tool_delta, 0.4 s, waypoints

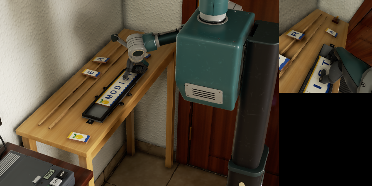R -61 1073 1649, -35 94 -4, 42 19 88, 26, tips 16 18 107, 16 74 108, 6 44 66, -10 42 59, -22 41 53. Base. Camera 1082, -1 58 82, 100 2 0

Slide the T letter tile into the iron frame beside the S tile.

R506501483499503500502t500499500i500502500m500500506r500498504l500499502 B500500500
